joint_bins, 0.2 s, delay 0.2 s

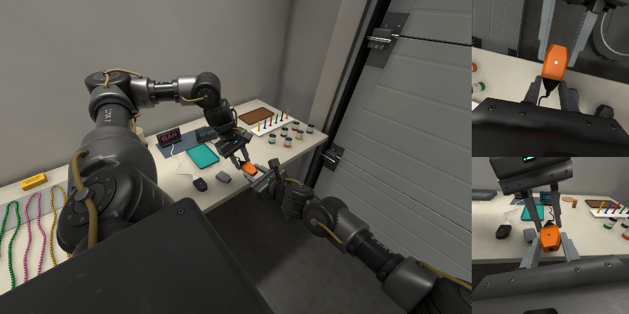R joints 67 -22 -97 64 -9 -8 -126, 430 411 891, 9 95 -31, 96 0 28, 39. L joints 109 84 -110 118 -67 5 -147, 429 465 893, 26 -25 -93, -96 0 -27, 34. Torso joints 668. Camera 101 68 1372, 45 60 -66, 80 -60 0

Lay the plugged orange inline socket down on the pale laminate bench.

128 128 128 128 128 128 128 68 128 128 128 128 128 128 128 0 128
